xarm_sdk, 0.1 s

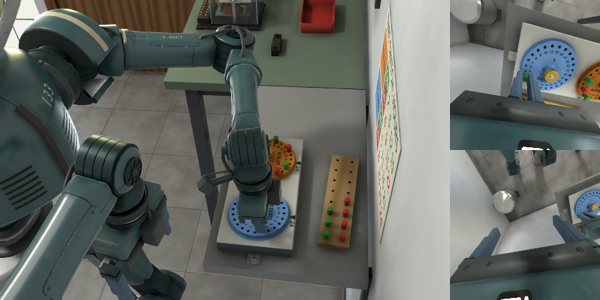R 344 -92 247, 0 0 -100, 0 100 0, 110. L 438 136 73, 6 1 -100, -19 98 0, 11. Base. Camera 653 -405 885, -31 62 -72, 93 36 -9
right.set_servo_cartesian([343.8, -91.9, 246.9, 180.0, 0.0, -180.0])
right.set_gripper_position(850)
left.set_servo_cartesian([438.1, 136.5, 72.9, -179.9, 3.5, -169.0])
left.set_gripper_position(84)
base.move(0.0, 0.0, 0.0)

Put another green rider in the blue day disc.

right.set_servo_cartesian([343.7, -92.2, 247.0, 180.0, 0.0, -180.0])
left.set_servo_cartesian([438.1, 136.5, 70.9, -179.9, 3.5, -169.0])
left.set_gripper_position(53)
base.move(-0.1, 0.0, 0.0)
